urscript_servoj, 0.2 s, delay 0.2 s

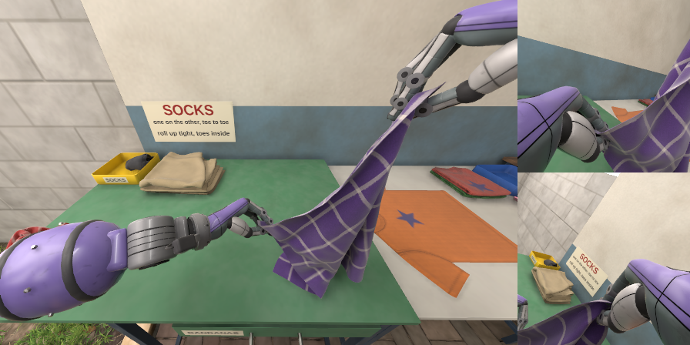R joints 131 82 -56 131 103 -62 22, 404 -185 1242, 37 27 -89, 71 54 46, 0, tips 13 45 123, 21 52 126, 4 51 125, -13 47 122. L joints 81 56 -74 131 33 -23 87, 426 -21 976, -7 -80 -59, -92 28 -27, 0, tips 13 -50 120, 21 -55 125, 4 -55 125, -13 -50 121. Torso joints 407. Base. Head 0 35. Camera 183 0 1305, 82 0 -57, 0 -100 0
servoj([2.2919, 1.4334, -0.9783, 2.2871, 1.7935, -1.0829, 0.3846]) # right
rq_move(255) # right
set_thumb([0.013, 0.045, 0.123]) # right
set_index([0.021, 0.052, 0.126]) # right
set_middle([0.004, 0.051, 0.125]) # right
set_ring([-0.013, 0.047, 0.122]) # right
servoj([1.4135, 0.9825, -1.2871, 2.2819, 0.5693, -0.4016, 1.5266]) # left
rq_move(255) # left
set_thumb([0.013, -0.050, 0.120]) # left
set_index([0.021, -0.055, 0.125]) # left
set_middle([0.004, -0.055, 0.125]) # left
set_ring([-0.013, -0.050, 0.121]) # left
set_torso([0.407])
set_base([0.000, 0.000, 0.0000])
set_head([-0.0008, 0.6094])

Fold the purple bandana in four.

servoj([2.2843, 1.4158, -0.9815, 2.2624, 1.7999, -1.0880, 0.3578]) # right
set_thumb([0.018, 0.071, 0.110]) # right
set_index([0.019, 0.034, 0.118]) # right
set_middle([0.005, 0.043, 0.121]) # right
set_ring([-0.013, 0.048, 0.122]) # right
servoj([1.7306, 1.1385, -1.4545, 2.3036, 0.8264, -0.3197, 1.2322]) # left
set_thumb([0.020, -0.075, 0.105]) # left
set_index([0.020, -0.035, 0.116]) # left
set_middle([0.005, -0.045, 0.120]) # left
set_ring([-0.013, -0.050, 0.122]) # left
set_base([0.000, 0.000, -0.0001])
